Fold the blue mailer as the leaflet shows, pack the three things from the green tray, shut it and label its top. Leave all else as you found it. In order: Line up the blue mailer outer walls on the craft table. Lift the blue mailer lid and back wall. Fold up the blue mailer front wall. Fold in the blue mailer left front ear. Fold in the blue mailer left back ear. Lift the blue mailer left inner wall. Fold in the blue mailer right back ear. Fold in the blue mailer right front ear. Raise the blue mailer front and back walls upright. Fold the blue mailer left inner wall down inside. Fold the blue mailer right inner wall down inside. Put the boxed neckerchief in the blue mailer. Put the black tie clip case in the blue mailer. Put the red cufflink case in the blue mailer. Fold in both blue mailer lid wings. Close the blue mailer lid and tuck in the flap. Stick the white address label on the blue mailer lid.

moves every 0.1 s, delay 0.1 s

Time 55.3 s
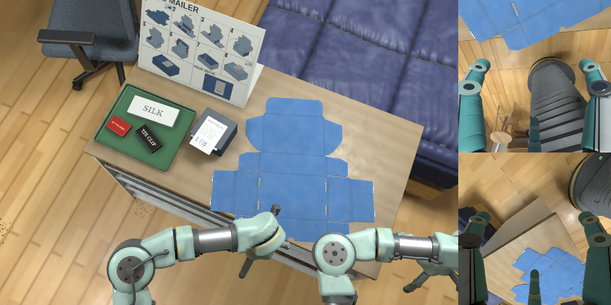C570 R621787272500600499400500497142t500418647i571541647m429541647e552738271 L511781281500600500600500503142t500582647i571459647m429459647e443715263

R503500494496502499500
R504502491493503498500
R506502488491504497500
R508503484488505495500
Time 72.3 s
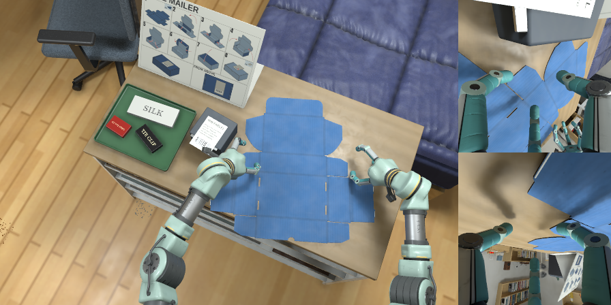C570 R602818353472577557405469495078t500453646i541523646m459523646e609775249 L504815356538580547495451587078t500547647i540477647m460477647e450769264

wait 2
R500498500
R500500501 L499499498
R501501503 L499500497
R500502502500501501500 L499501497
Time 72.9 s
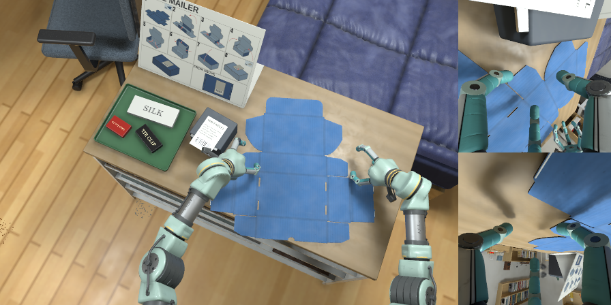C570 R602818353472577557405469495078t500453646i541523646m459523646e609775249 L504815355538580547495451587078t500547647i540477647m460477647e450769264

R500503501 L499502497
R499503499 L499503498
R499503498 L499504498
R499503498 L499504498
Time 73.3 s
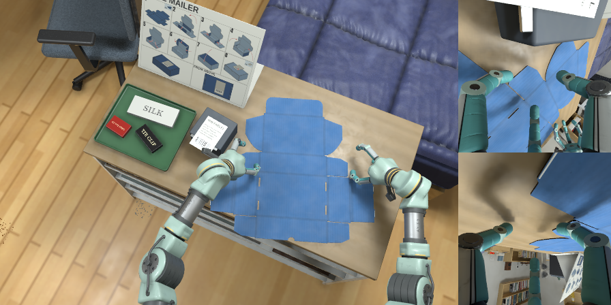C570 R603820354472577557405468496078t500453646i541523646m459523646e607775250 L504816355538580548495451587078t500547647i540477647m460477647e450770264

R499503498 L499503498
R499503498 L499503498
R498498498 L499497498
L500497498
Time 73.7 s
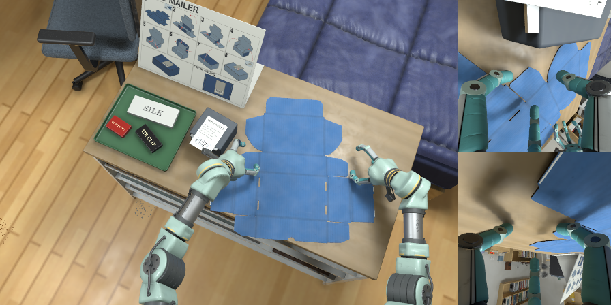C570 R603820354472577558405469496077t500453646i540524646m459523646e607775250 L504818355538580548495451587077t500547647i540477647m460477647e450771264

Li502499500
hold
Li501500500
Rt500500501
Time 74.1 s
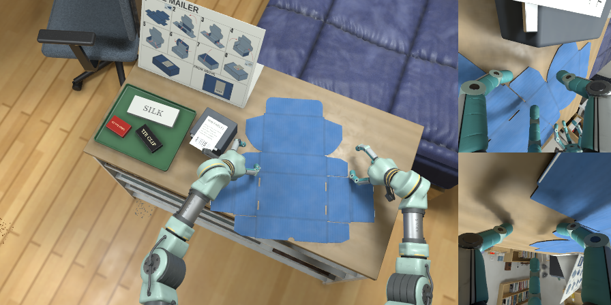C570 R602820354472577557405469496078t500453646i541523646m459523646e607775250 L504817355538580547495451587078t500547647i541476647m460477647e450770264

R499498497 L499499498501501500500
R499499496 L499500498501502500500
R498499495500501500500 L501500498
R495499493 L503500495
R493499491t500499500 L505499492500501499500i500499500
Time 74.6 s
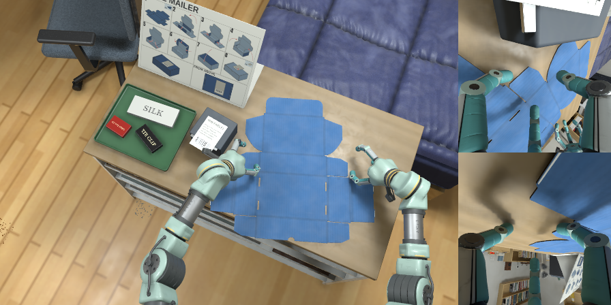C570 R602820354472577558405469496077t500454647i541523646m459523646e608776249 L504817356538579547496450587078t500547647i541477647m460477647e450771264

R492499489 L505499491
R494499487500500500500 L503499492
R496499483 L501499493
R497499479 L500499493
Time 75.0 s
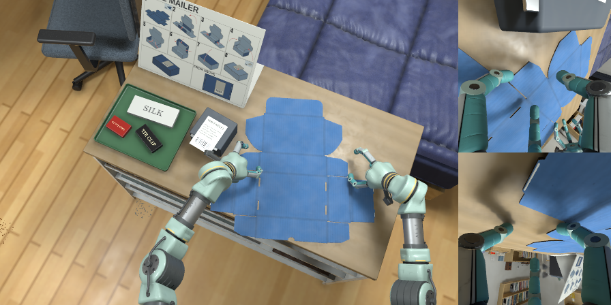C570 R600820350473577558405469497077t500453647i540523646m459523646e612779245 L506818353539579547497450587077t500547647i540478646m460477647e449772263

R497499474 L499499492i501497500
R496499469t500499499 L499499491
R496499463 L500499490
R495499458 L501499489
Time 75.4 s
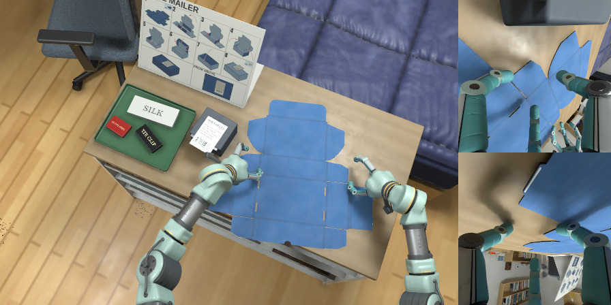C570 R600820343473577558405469497077t500453647i540523646m459523646e617781239 L506818352539579547497450587077t500547647i540478646m460477647e447773263

R494499455t500499500i502500501 L502499488i501497501
R493499453 L502499487i502496501
R493499453 L503499487
R492499454i503501500 L503499487
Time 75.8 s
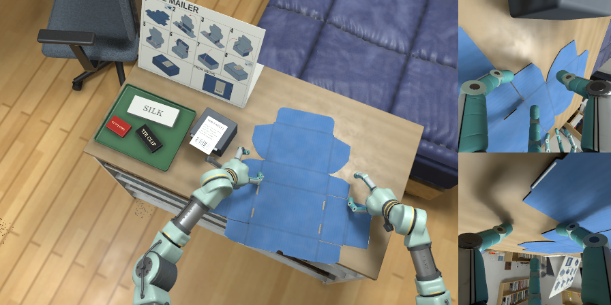C570 R598820329473577558405469497077t500453646i539523647m459523646e626784226 L507818348539579547497450587077t500547647i540478647m460477647e444775262

R492500456 L503499487
R493500461i504501500 L503500488
R494500468t500500501 L503500490i502496500
R495499478 L502500493i502495500
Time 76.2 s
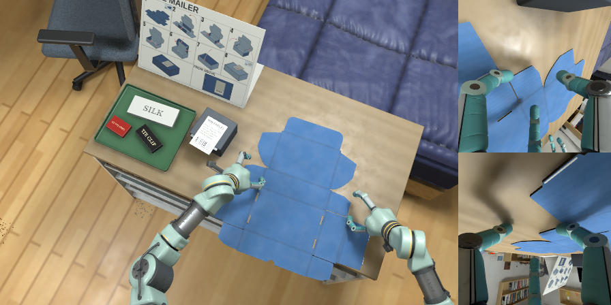C570 R596820313473577558405469497077t500453646i540524647m459523646e635783211 L508817344539579547497450586077t500547647i541477647m460477647e441777261

R497500488i504500500
R499499495 L499499499
R503499499 L498499502
R504496501 L498495504
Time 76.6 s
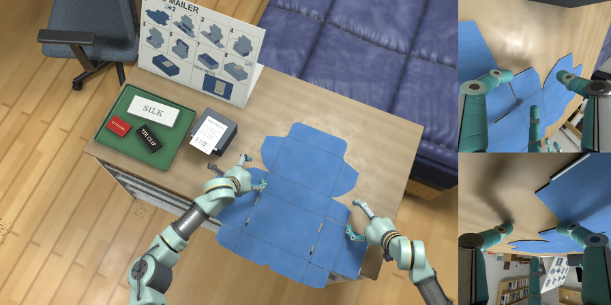C570 R595820309473577558405469497078t500453647i540524647m459523646e636783209 L509818343539579547497450587077t500547647i540477647m460477647e441778261

R505490501 L498489504
R504487501 L498486504
R502488501i499500500 Li501501500
Ri498500500 Li499503500
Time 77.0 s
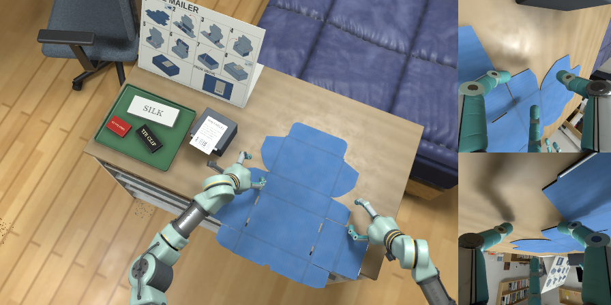C570 R597818309473577558405469497079t500453647i543524647m459523646e636781209 L508815345539579547497450587080t500547647i542473647m460477647e442776262

hold
hold
Ri499500500 Li499501500
hold
L499498499
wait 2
R501496502499505506500 L502496492502501501500t500498500i497502500m503502500
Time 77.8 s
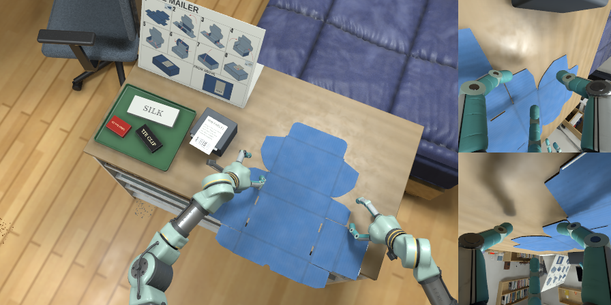C570 R597817310473577558405469497078t500453647i541524647m459523646e636781210 L508814345539579547497450587078t500547646i541476647m460477647e442775262

R502493504498509512500t500501499m501500500 L504493485504502501500t500491499i489507498m511507498
R504491506496513517500 L506492479505502501500t500495500i496503500m504502500
R504490506496514518500 L505492477505502501500t500492499i491506498m509505498
R503491507496514518500 L506494476505503501500t500501501i502499501m498499501
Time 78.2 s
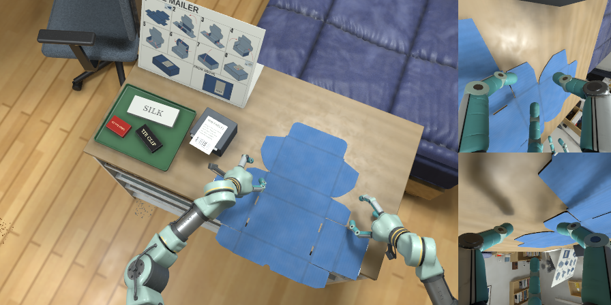C570 R598815311468575559410456507077t500454646i541524647m460524646e636782210 L510812341539577550499447584064t500541646i534480646m466480646e439777261

R503492507495514518500 L505494475505503501500t500501500i500500501m500500501
R503493507495513519500 L505496474506503501500t500500501
R503494507494513519500m501499500 L504497472506503501500t500496500i497501500m502501500
R502495507494513519500i499499500m500499500 L504499471506503501500t500493499i491505498m509505498
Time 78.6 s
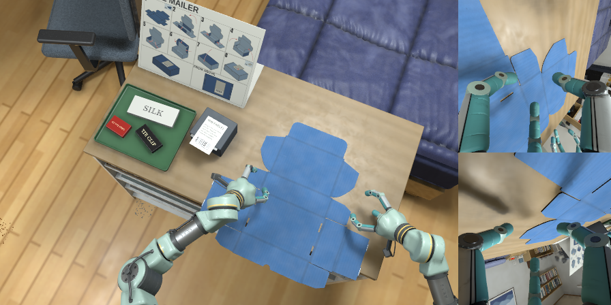C570 R599813314462571560424439524077t500454646i541524647m460523646e634784211 L512811333540575553502441581062t500539647i534481647m466481647e434780259

R502495508494513518500 L505499470506503501500t500497500i498501500m502501500
R501496508494512518500 L505501468506503502500t500492498i491506497m510506497
R501497508494512519500 L506501467506503502500t500498501i500500501m500500501
R501497508493512519500 L506502465507503502500t500497499i496502499m504502499
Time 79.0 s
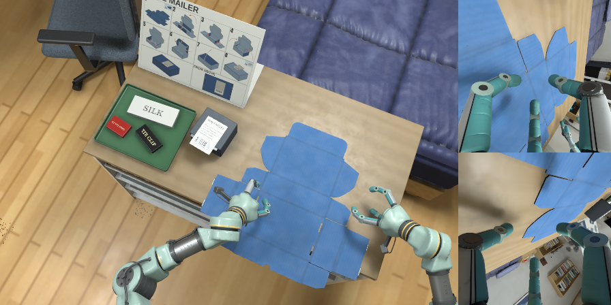C570 R600812318455565561447426541076t500454646i541523647m460523646e631788213 L514811321540571558507435576044t500531646i526485645m475485645e429785255

R501498508493512519500t500501500i499499500m502500500 L506503465507503502500t500499501i500500501m499499501
R501498509493512519500i499500500m501500500 L507504464507503502500t500497499i496502499m504503499
R500498509492511519500 L508504464507503502500t500491497i488507496m512507496
R500498510492511519500 L508504464508503502500t500498500i498501500m502501500
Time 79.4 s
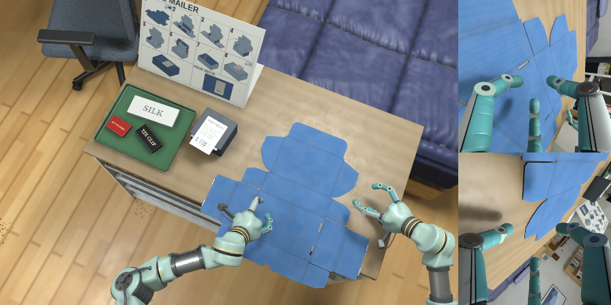C570 R600812320450561562468421552075t500454646i540523647m461523646e629791215 L516813311541568562510430570041t500529646i524486645m476486645e428789253

R499499510492510519500 L508504464508503502500t500494499i493504498m506504498
R499501510491510519500 L509504466508503502500t500503502i503499502m497498502e505520488
R499501510491510519500t500501500i499499500m501499500 L509504468508503502500t500496499i494504498m506504498e507520488
R500501511491510519500t500500501m500500501 L509505470508503503500t500501502i503498503m497498503
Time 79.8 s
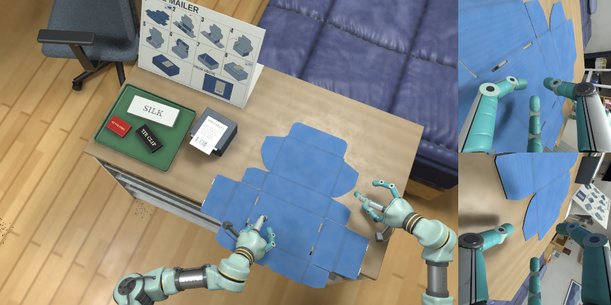C570 R600812324445555562493422563075t500455646i540523647m461523646e625793218 L519814300541563566515424563030t500525645i519489645m481489645e428795249

R499502511491510519500m500500501 L509504471508503503500t500496499i496502499m504502499
R499504512490509519500m500501500 L509504473507503503500t500488496i486507494m513508494
R499505512490509519500m500500499 L509504475507503502500t500498501i501499501m500500501
R500507513490508519500 L508504477507503502500t500500501i500500501m501500501
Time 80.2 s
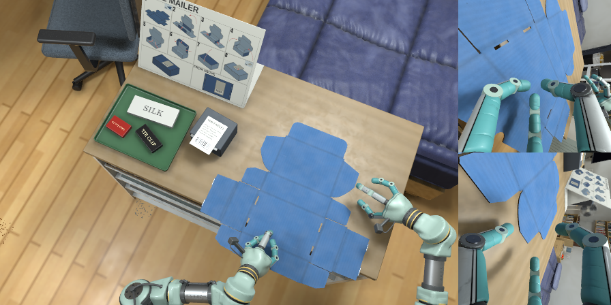C570 R600813328440549563517431571074t500454647i539523647m461523647e621795222 L523816290541558570520419555013t500517643i511493642m488494642e431801245

R500508514490508519500 L508504477507503502500t500505503i508496504m492495504
R502510514490508519500t500500499 L507504479508502503500
R502511513490508518500 L506504481507502503500
R502509508493506512500 L504503487505501502500i502499501
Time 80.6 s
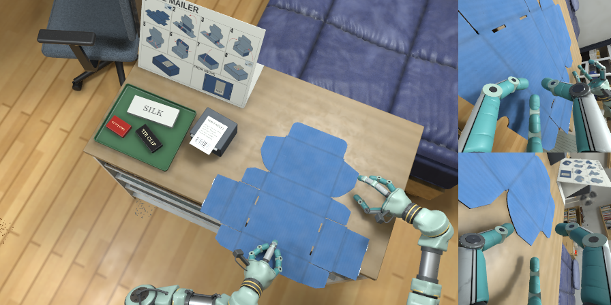C570 R601817333435543563538447575074t500455647i539523647m461523646e617794228 L526818283542553574523415548026t500522646i518490646m482490646e433805242

R500504504496503506500
hold
hold
hold
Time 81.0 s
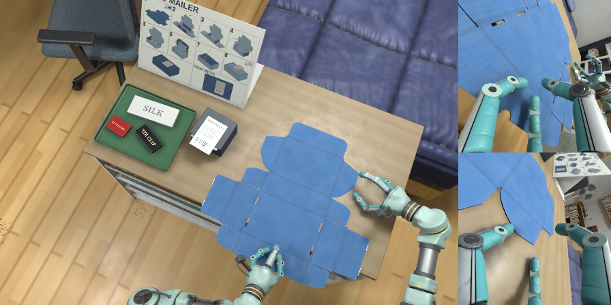C570 R601819335434541563545454576074t500455646i539523647m461523646e614794232 L527819281542551575525414545028t500522647i519489647m481489646e435808240

hold
L499498499
L498499499t500498499i497502499m502501499
R500499498 L498502499t500491497i489506495m510506496
L497504500t500495500i496502500m503502500
L497506500m501501501
R500498499 L496505500t500499501i500500502m500500502
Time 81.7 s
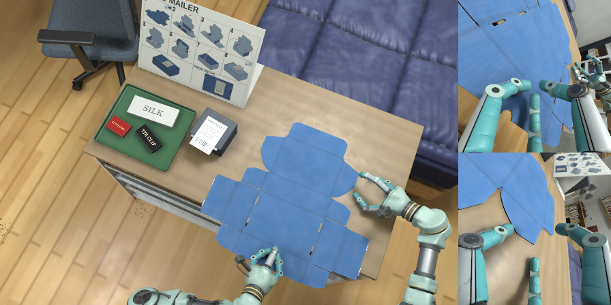C570 R601819335434541563545454576074t500455646i539523647m461523646e615794232 L526819281542551575525414545014t500516645i512493644m487492644e434808240

L496505500t500498501m502501501
L496506500t500496500i496502500m503502500
L497507500t500499500i499501500m501501500
L498509500t500492496i490506495m510505495
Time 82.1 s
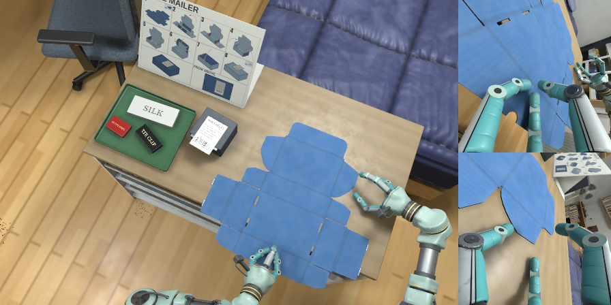C570 R601819335434541563545454576074t500455646i539523647m461523646e615794232 L525822281542551575525414545012t500513646i512493646m487493646e432808239

L498511500t500486493i482510489m518510489
R494498501 L499511500t500483491i479511486m521511486
R484498505 Lt500490495i486507491m513507492
R475498510 Lt500496498i494503497m506502497
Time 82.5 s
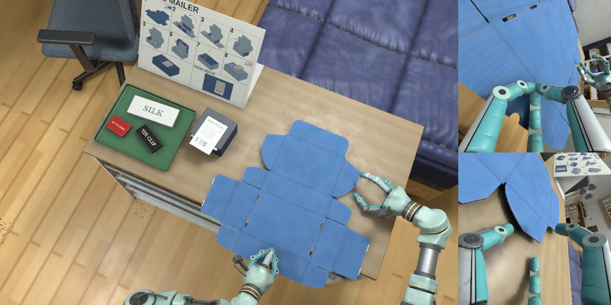C570 R601819335434541564545454576074t500455646i539523647m461523646e614794232 L525825282542551575525414545000t500507644i505498643m494498643e431808239

R470498512 Lt500503501i502498502m497498502
R469498513e481506513 Lt500506502i505495503m494496503
R469498512 Lt500504502m496497503
R474498510 Li505496503
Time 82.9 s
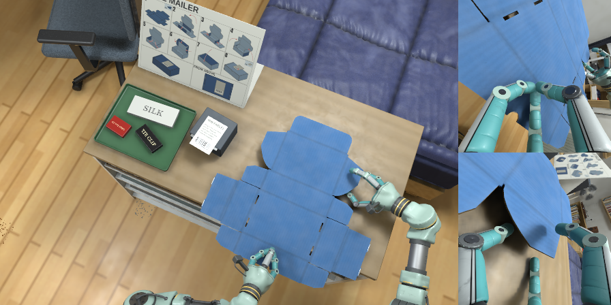C570 R593819339434541563545454576074t500454646i539523647m461523646e610795234 L525826282542551575525414545003t500511645i507497644m491496644e431809238

R484497505 Lm499498502
Li504497502
R498498499 Lt500499500i503498502
Li503498502
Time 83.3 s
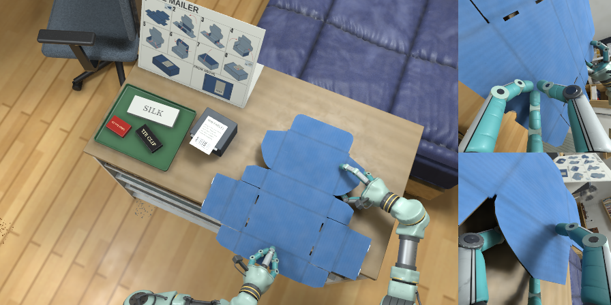C570 R586819342434541563545454576074t500454646i539523647m461523646e607797236 L525826282542551575525414545008t500513646i510494646m490495646e431809238

hold
Li503498502
L500492500m499498501
L500485502
L503479508
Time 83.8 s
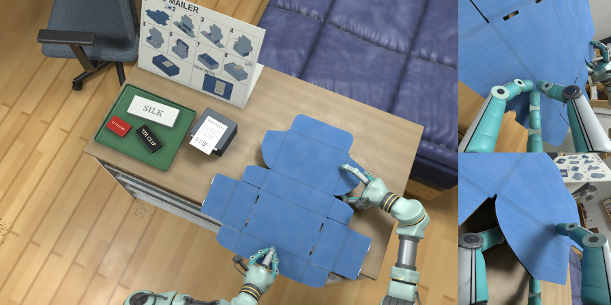C570 R586819342434541563545454576074t500454646i539523647m461523646e607797236 L525826282542551575525414545008t500512646i510494647m490494647e431809239

R499498499 L507479515i502498501m499500500
L512484525i499500499m500501499
Rt500500501 L515490533i498501499
L516495537
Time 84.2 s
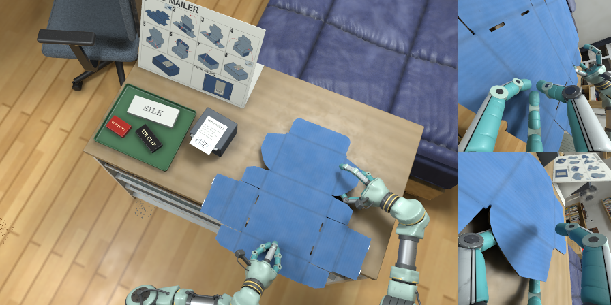C570 R586819342434541564545454576074t500454646i539523647m461523646e607797236 L528819288542551575525414545010t500512646i512493647m489494647e435804244

L515499535
Rt500501500 L511504525
L506510514
L502513505
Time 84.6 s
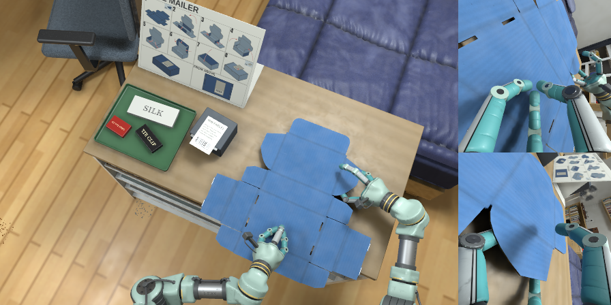C570 R586819342434541564545454576074t500454647i539523647m461523646e607797236 L532819298542551575525414545009t500512646i511494647m489494646e439800248

L500513501
L499510500i500499500
Lm500498501
Rt500500499 Li500495501m500496502
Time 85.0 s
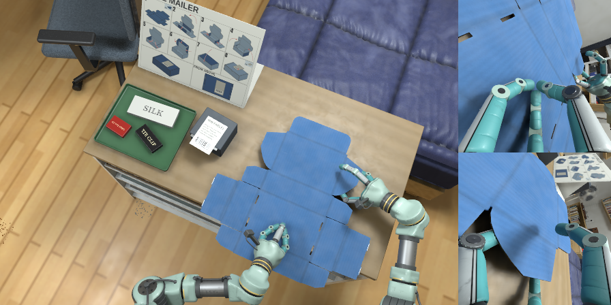C570 R586819342434541564545454576074t500455647i539523647m461523646e607797236 L533823299542551575525414544006t500512646i511498646m490497645e439800248

hold
L499504500i501493502m499493503
Li501492502
R499497498503498499500t500501500i499499500m501499500 Li501491503m498491503
R498494496508495497500t500508499i489494498m511494498 Li501490503m498490503
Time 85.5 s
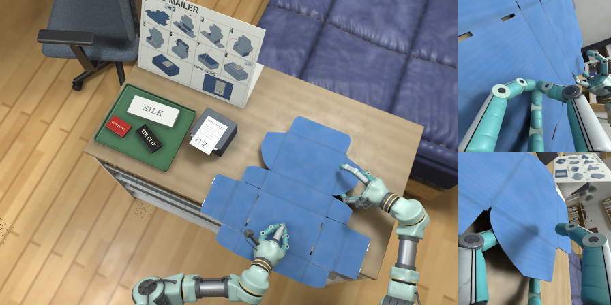C570 R586819342434541564545454576074t500455646i539523647m461523646e606797236 L533823300542551575525414544005t500512646i510499645m491499645e439800247

R498492494512492495500t500519496i476486493m524486494 Lm498490503
R498490493515491493500t500529491i465480485m534480486 Li501489503m498489503
R498486492516490491500t500497502i506504502m494503502 Li502488503m498488503
R495481490516490489500t500485505m483510506 Li502488503
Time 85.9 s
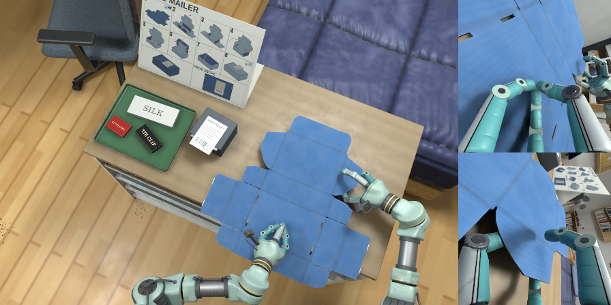C570 R585817341432536563537443573028t500473642i517510640m483510641e607797236 L533823300542550575525414544005t500512646i510498646m490498646e439800248

R493475488516490487500t500481505i520511507m480512507 Li502487503m497488503
R492474486516490486500t500490502m492505502 Lm497488503
R492473485516490486500t500497501i501500501m499501501 Li502487503m497487503
R491475483516490486500t500506499i494497499m506497499 Li502486503
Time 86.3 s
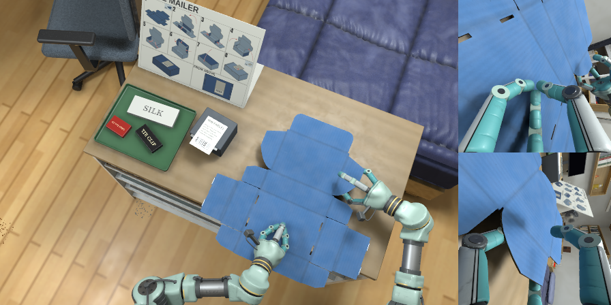C570 R584810337429534562520425563063t500457647i533519646m466519647e610798233 L533822300542550575524414544006t500512646i510496646m490496646e439800248

R491477482516490486500t500518495i483490494m518490494 Lm497486503
R490478481516490486500t500527491i472484487m529484487
R491480480515489485500m526486488 Li503485504
R490481480515489485500t500512497i489494497m514493495 Li503484504m497485503
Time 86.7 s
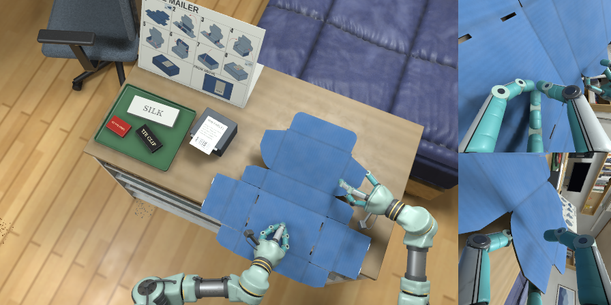C570 R581802331428534560497412547019t500477642i512507638m485508640e615797227 L533822300542550576524413544006t500512646i510496646m490496646e439800248

R490483479515489486500t500503500i499500502m504499500
R489484477515489486500t500494503i509506506m494505505 Li503484504m496485503
R488485476516488486500t500487504i518511508m484510507 Lm496485503
R488487475516488486500t500486504i520512507m482512507e509499488 Li504484504
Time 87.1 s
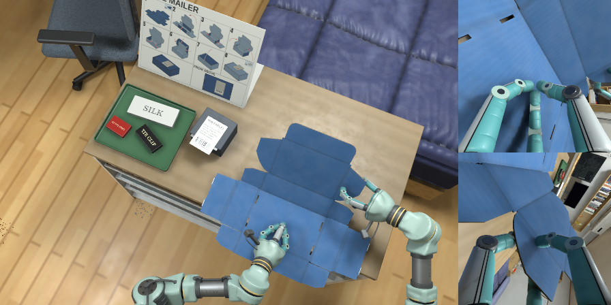C570 R578797325426536557479407531012t500480643i510505639m489505640e618797224 L533822300542550576524413544007t500512646i509495646m490495646e439800248

R488489474515488486500t500466504i503502501m497502501e508500487 Lm497486503
R488491472515488487500t500484502i482490491m518490491
R488494471515487487500t500506498i467481479m533481479 Li505486503
R488496471515487487500t500517496i470483481m532482479 Li505487503m497488503
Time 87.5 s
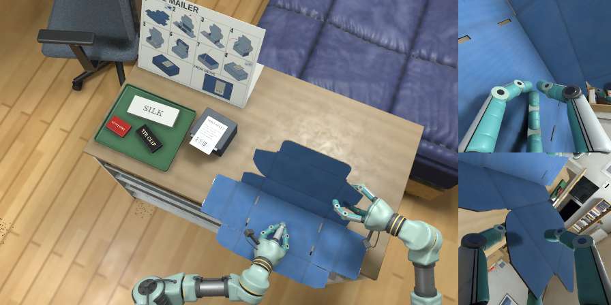C570 R574793315424538553459409507038t500451648i513507640m485508642e623796218 L533822300542550576524413544008t500512646i509493647m490493646e439800248

R487498471515487487500t500523492i473485486m530484483
R488502470515487487500t500503500i528518511m476518509
R487506469515487488500t500498502i535523510m470522508 Li506487503
R486509469514486488500t500495504i538525507m466525506 Li506488503m496489503
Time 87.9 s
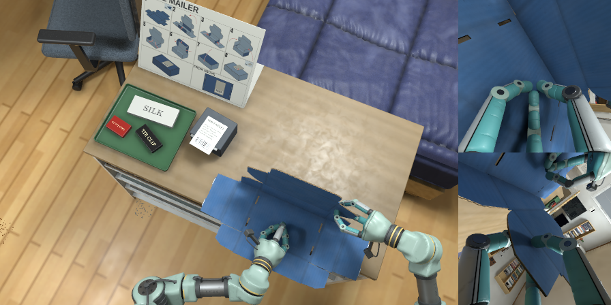C570 R570792306423540549447416486014t500470644i506502641m490500641e626796213 L533822300542550576524413544008t500512646i509493647m490493647e439800248

R486509470515486488500i513508501m489509501
R487511471515486488500t500498501i497498499m503499499 Lm495489504
R487514471516486489500i491495499m508496499
R488517472516487490500i494496499 Li506489504
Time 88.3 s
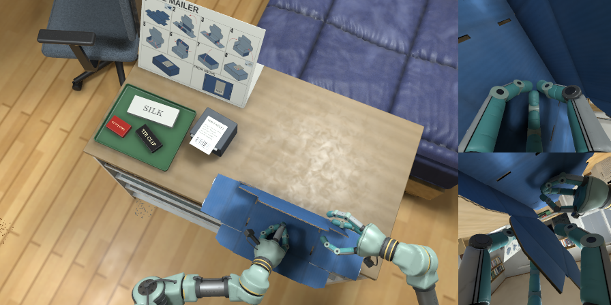C570 R566795296421543544440429463061t500466647i536521647m465521647e628796207 L533822300542550575524413544008t500512646i510493647m490493646e439800248

R489520473517487491500m503498500 Lm495490504
R491521475517487491500t500498500
R493518481514489492500 Lm494490503
R495511489509494495500
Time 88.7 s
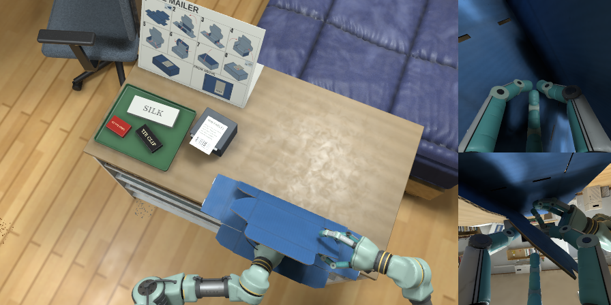C570 R562803286419544540441448438053t500466647i530517646m470517647e630798198 L533822300542550575524413544008t500512646i510493647m491493647e439800248

R499499500501500500500
R504487513492506504500
R509479525486511507500 Li506489503m494490503
R513475533483514509500t500500499 Lm493490503
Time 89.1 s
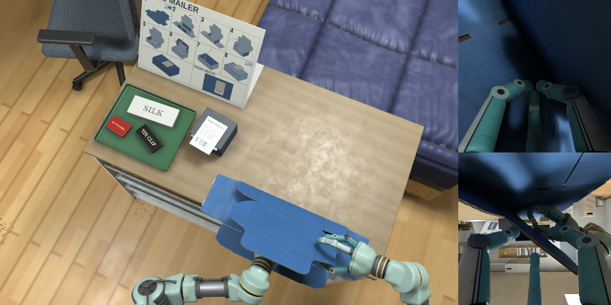C570 R562803285419544540441450436053t500465647i530517646m471517647e630798198 L533822300542550576524413544007t500512646i510494647m490494647e439800248

R516478536482515509500e495494530
R518482538483515510500e493494530
R520487540483515510500t500501500e491495530 Li507489504
R521492543484515510500
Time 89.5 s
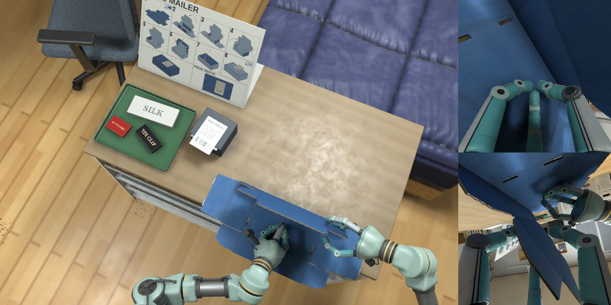C570 R568796299422544545439431461053t500465646i530517646m471517647e628795210 L533822300542550575524414544007t500512646i509494646m490494646e439800248

R526497537486513508500t500501501 Lm493490504
R534501525490510506500
R542503508494506504500 Li508489504
R549503495498503501500
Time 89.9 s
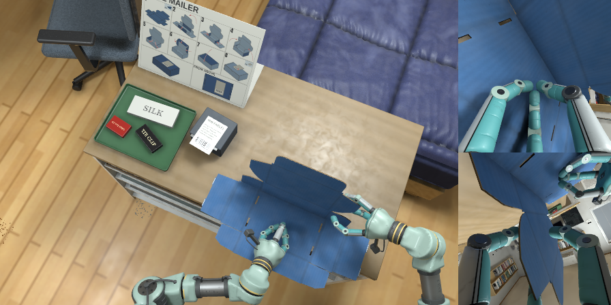C570 R576795310424544549441422480052t500466647i530517646m470517647e627793216 L533822300542550575524414544007t500512646i509494646m490494646e439800248

R542502490
R527500492
R510499496501500500500
Li508489504
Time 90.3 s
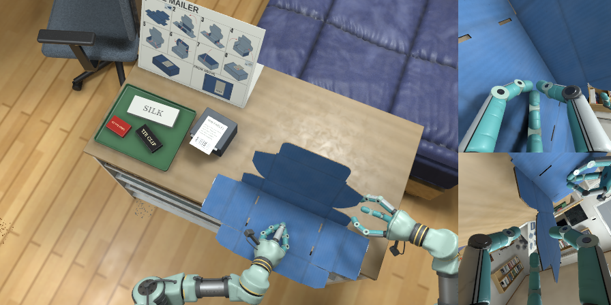C570 R591796309425544550442421483052t500466647i530517646m470517647e631789212 L533822300542550575525414544007t500512646i510494647m490494646e439800248

hold
Li509489504
hold
Lm492490504
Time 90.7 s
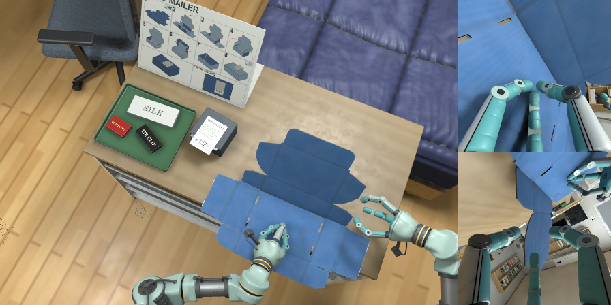C570 R591796308425543550442421482052t500466647i530517646m470517647e631789211 L533822300542550575525414544007t500512646i510494646m490494646e439800248

hold
hold
R489504498503496494500t500501500m501500500 L498498497
R478509497507492488500t500506498i494497498m507496498 L495490493t500503500i512487503m490489504
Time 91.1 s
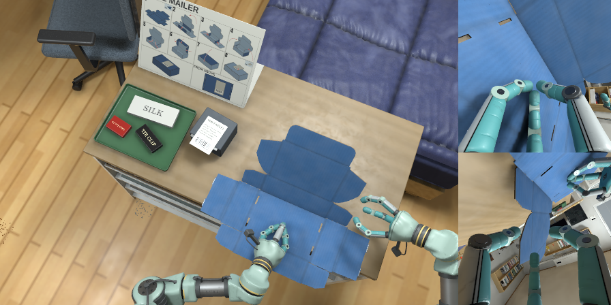C570 R591796308425544550442421482052t500466647i530517646m470517647e631789211 L533822300542550575525414544007t500512646i510494646m490494646e439800248

R469512497509489483500t500504500i497499500m503498500 L488483483500499500500m490489504
R466511497510487482500t500506498i494497498m506496498 L480481470t500504500i510490502m491491502
R465511496510487482500t500514495i484491494m516491493 L474483455502498499500t500503500i504497500m497499499
R465511496510486483500t500504501i498498501m503499501 L473488444503497499500t500505500i499505498m501505497
